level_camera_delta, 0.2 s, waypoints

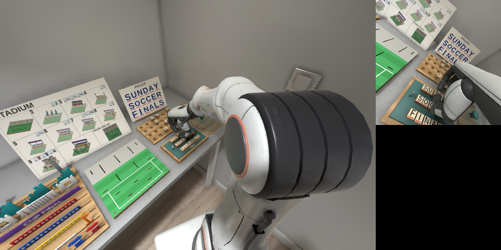R -44 591 543, 0 100 -1, -69 1 72, 3, tips 24 49 155, 25 83 156, 9 64 89, -14 61 79, -31 59 73. Camera 637, 0 70 72, 100 0 0

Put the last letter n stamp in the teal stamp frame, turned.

R500505500500500500497t501507497i501494497m500500500r500500500l501500500
